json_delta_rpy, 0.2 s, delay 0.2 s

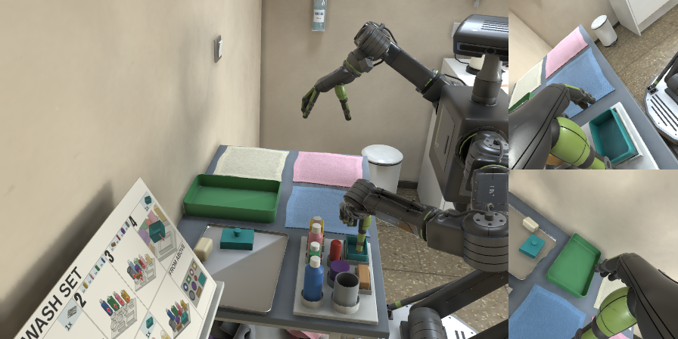R 426 27 342, 0 0 -100, 100 0 0, 96, tips 15 -12 123, 21 106 124, 4 106 125, -13 107 122, -28 104 102. L 313 214 81, -1 -6 -100, -1 100 -6, 94, tips 15 8 124, 24 -101 125, 6 -102 125, -10 -40 66, -21 -39 60. Base. Camera 422 1255 818, 15 -87 -47, -99 -17 1

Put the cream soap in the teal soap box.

{"left": {"position": {"x": 10.9, "y": 1.8, "z": 28.7}, "rotation": {"roll": 0.1, "pitch": 0.4, "yaw": 3.4}}}
